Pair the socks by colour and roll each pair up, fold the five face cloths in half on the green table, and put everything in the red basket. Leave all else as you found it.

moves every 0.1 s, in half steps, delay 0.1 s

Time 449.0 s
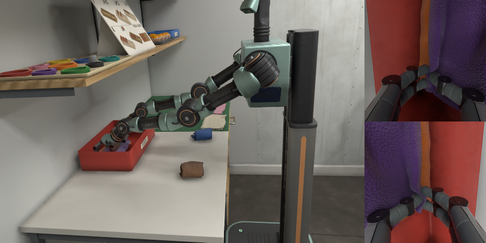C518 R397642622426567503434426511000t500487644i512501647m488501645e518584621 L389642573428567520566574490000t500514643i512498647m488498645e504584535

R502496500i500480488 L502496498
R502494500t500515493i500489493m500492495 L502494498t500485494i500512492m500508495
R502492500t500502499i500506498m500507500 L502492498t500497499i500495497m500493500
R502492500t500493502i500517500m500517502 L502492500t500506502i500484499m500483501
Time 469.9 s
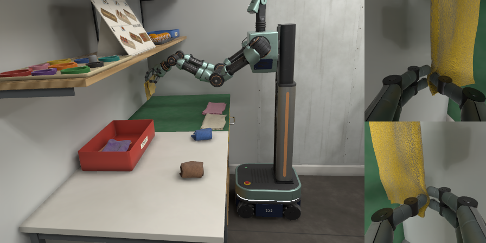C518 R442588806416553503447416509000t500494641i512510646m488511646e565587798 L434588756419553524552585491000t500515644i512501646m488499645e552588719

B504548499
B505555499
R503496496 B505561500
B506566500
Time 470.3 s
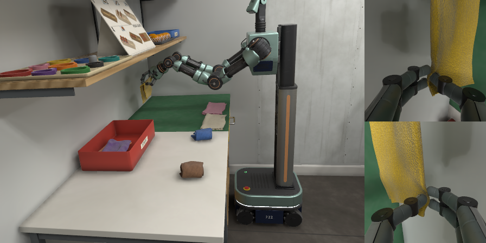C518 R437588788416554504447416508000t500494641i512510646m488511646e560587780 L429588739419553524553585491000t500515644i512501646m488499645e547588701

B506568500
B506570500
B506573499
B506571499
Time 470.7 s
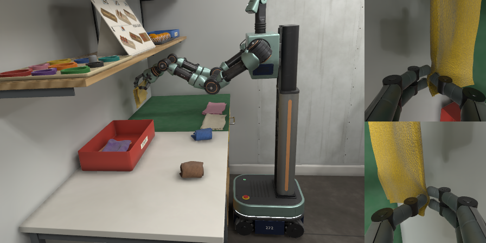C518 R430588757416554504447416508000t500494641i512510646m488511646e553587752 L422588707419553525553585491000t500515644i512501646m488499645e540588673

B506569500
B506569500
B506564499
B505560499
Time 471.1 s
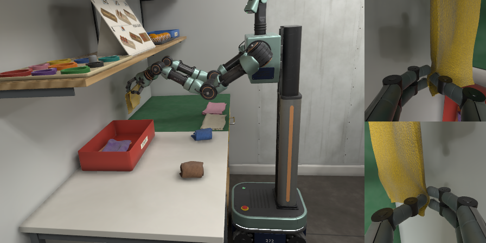C518 R422588728416553504447416508000t500494641i512510646m488511646e546587723 L414588679419553525553585491000t500515644i512501646m488499645e533588644

B504554500
B504548500
B504539500
B503532500
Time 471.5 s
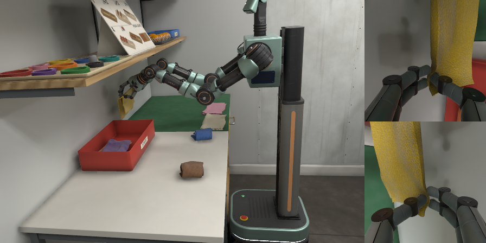C518 R417588705416554504447416508000t500494641i512510646m488511646e540587700 L408588656419553525553585491000t500515644i512501646m488499645e527588621

B502523500
B501515500
hold
hold
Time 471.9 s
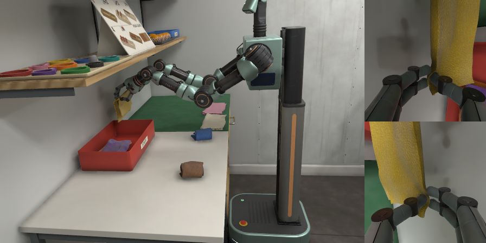C518 R414588696416554504447416508000t500494641i512510646m488511646e537587690 L406588646419553525553585491000t500515644i512501646m488499645e524588611

B500500500
B500502499
B500504499
B501505500
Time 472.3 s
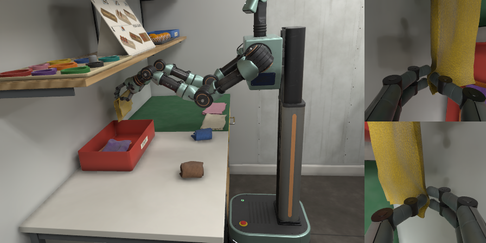C518 R414588696416553504447416509000t500494641i512510646m488511646e537587689 L406588646419553525552585491000t500515644i512501646m488499645e524588611

B501506501
B501506500
B500507500
B500507500
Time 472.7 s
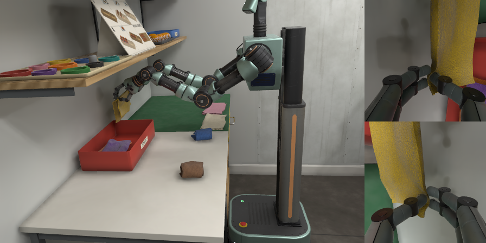C518 R413588693416554504447416508000t500494641i512510646m488511646e537587687 L405588643419553525553585491000t500515644i512501646m488499645e523588608

B501508500
B501509500
B501509500
B501510500
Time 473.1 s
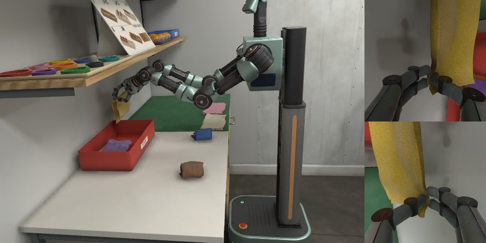C518 R413588690416553504447416509000t500494641i512510646m488511646e536587684 L404588640419553525553585491000t500515644i512501646m488499645e523588605

B501510500
B501511500
B501511500
B501511500
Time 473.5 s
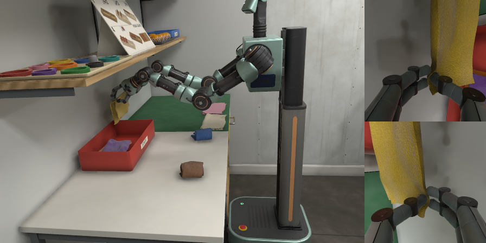C518 R411588686416553504447416508000t500494641i512510646m488511646e535587680 L403588636419553525553585491000t500515644i512501646m488499645e522588601

B501511500
B501511500
B501511499
B501511499
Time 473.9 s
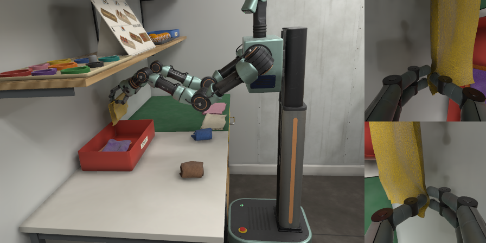C518 R410588681416553504447416509000t500494641i512510646m488511646e533587675 L402588631419553525553585491000t500515644i512501646m488499645e520588596

B501511500
B501510500
B500510500
B500509500
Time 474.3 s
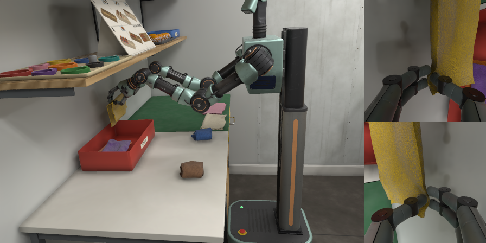C518 R409588677416553504447416509000t500494641i512510646m488511646e532587671 L401588627419553525553585491000t500515644i512501646m488499645e519588592

B501508500
B501508500
B501507500
B500507500
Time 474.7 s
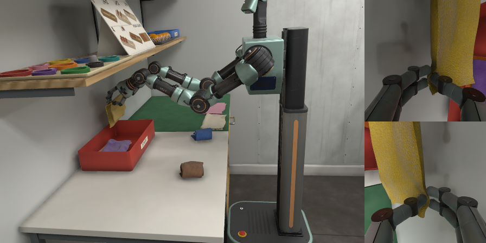C518 R408588673416553504447416509000t500494641i512510646m488511646e531587667 L400588624419553525553585491000t500515644i512501646m488499645e518588588

B501506500
B500505500
B500504500
hold
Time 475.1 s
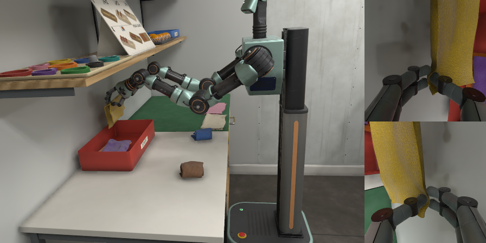C518 R408588671416553504447416509000t500494641i512510646m488511646e531587665 L399588621419553525552585491000t500515644i512501646m488499645e518588586

B501502500
hold
hold
hold
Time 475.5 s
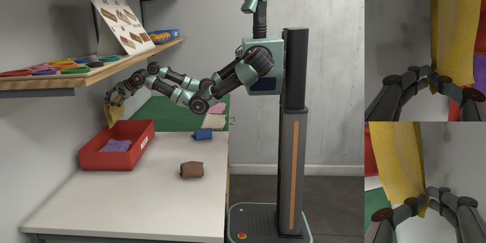C518 R407588670416553504447416509000t500494641i512510646m488511646e531587664 L399588620419553525553585491000t500515644i512501646m488499645e517588585

hold
hold
hold
hold
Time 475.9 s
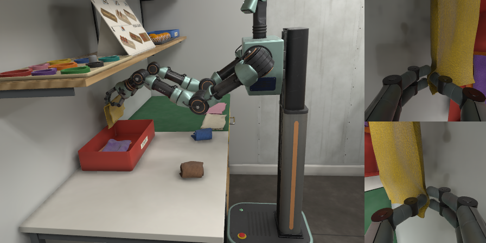C518 R407588670416553504447416509000t500494641i512510646m488511646e531587664 L399588620419553525552585491000t500515644i512501646m488499645e517588585

hold
hold
hold
hold
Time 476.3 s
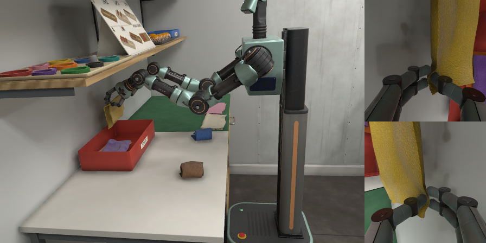C518 R407588670416554504447416509000t500494641i512510646m488511646e531587664 L399588620419553525553585491000t500515644i512501646m488499645e517588585

hold
hold
hold
hold
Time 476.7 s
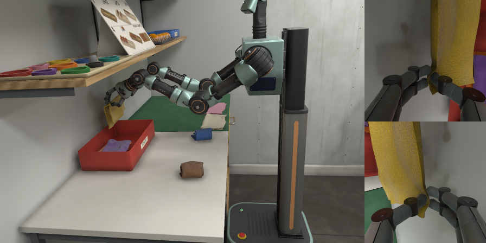C518 R407588670416553504447416509000t500494641i512510646m488511646e531587664 L399588620419553525553585491000t500515644i512501646m488499645e517588585

hold
hold
hold
hold
hold
